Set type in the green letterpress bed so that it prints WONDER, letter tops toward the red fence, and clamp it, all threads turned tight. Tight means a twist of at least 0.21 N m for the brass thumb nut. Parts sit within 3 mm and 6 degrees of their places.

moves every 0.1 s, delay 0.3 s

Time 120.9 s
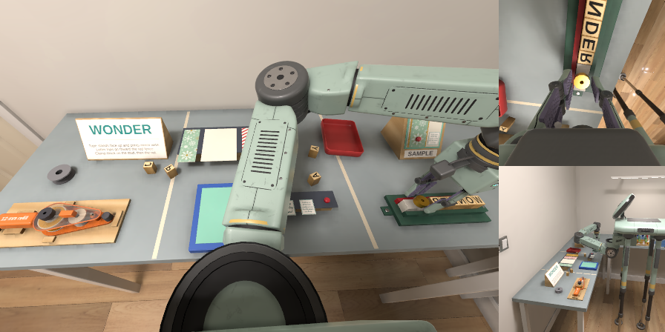C552 R601598299500600500528500404033e517552330 E497552

R500500500500441500500e497489496
R501499500500441500500e499497499
R501500500500440500500e501501500
R501500500500442500500e501502501
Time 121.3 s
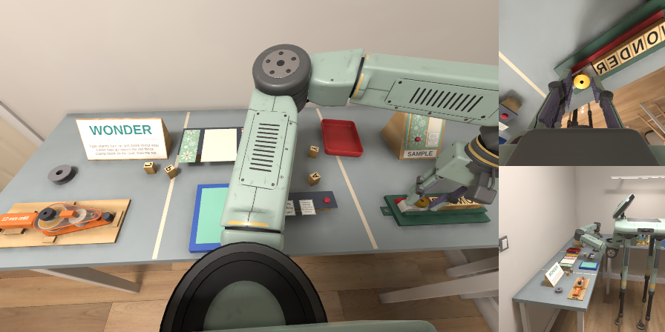C552 R600598299500600500590500457033e515544328 E497552

R501500501500442500500e500498499
R501500501500440500500e501501500
R501500501500440500500
R501500501500442500500e500501501
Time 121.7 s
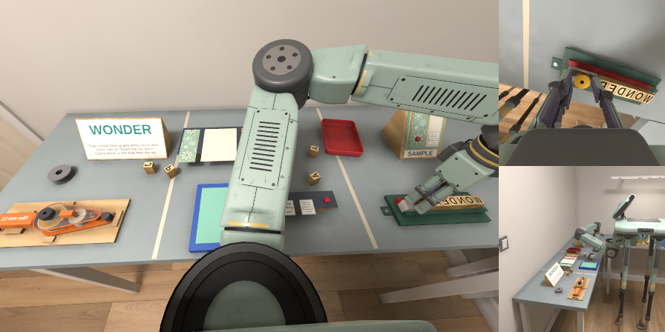C552 R601598299500600500590500543033e515543328 E497552

R500499501500441500500e500500500
R500500501500442500500e500501500
R499500502500441500500e500500500
R499500502500442500500e500503501
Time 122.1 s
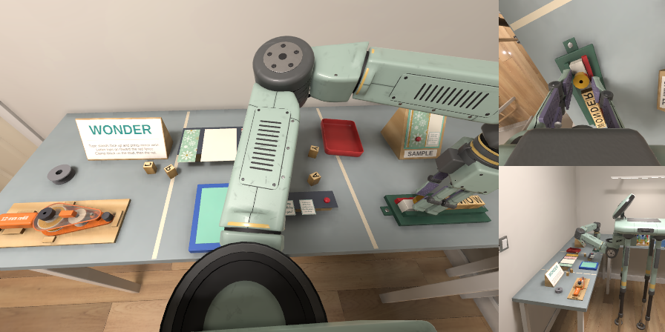C552 R601598299500600500523500597033e516543327 E497552

R499500502500442500500e500503501
R499500501500442500500e499498499
R499500501500441500500e499499500
R498500500500441500500e498496499
